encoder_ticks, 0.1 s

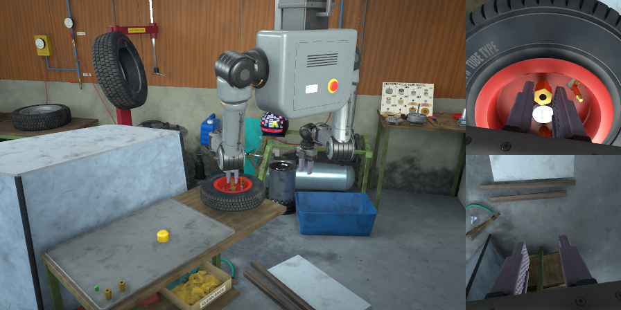R joints -14 -9 32 106 -52 -90 -81, 299 -341 112, 1 0 -100, -98 -18 -1, 40. L joints 10 -4 -19 80 -72 -91 -130, 390 39 119, 0 0 -100, -66 -75 0, 26. Torso joints 642. Base. Camera -940 876 837, 79 -50 -35, -54 -84 -1
1892,1950,2411,3259,1458,1026,1124,40,2158,2000,1834,2954,1224,1016,573,26,642,0,0,2048

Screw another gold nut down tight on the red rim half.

1892,1951,2410,3258,1458,1027,1125,40,2150,1990,1847,2965,1233,1000,552,34,642,0,0,2048
